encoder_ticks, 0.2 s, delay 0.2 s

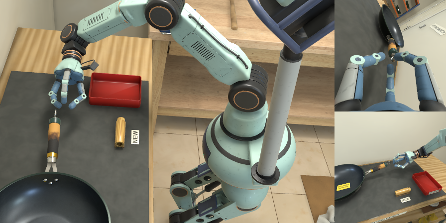R joints 13 40 83 71 92 -74, 535 116 145, -4 97 -26, 86 17 48, 24, tips 0 -21 144, 17 9 144, -17 10 144. Torso joints 248. Base. Camera 312 1032 1102, -7 -70 -72, -99 -4 13
2190,2501,2987,2850,3096,1211,24,0,-21,144,17,9,144,-17,10,144,248,0,0,2048

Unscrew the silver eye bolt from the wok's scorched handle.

2204,2505,2975,2844,3110,1216,39,0,-28,147,24,14,146,-24,14,146,248,0,0,2048
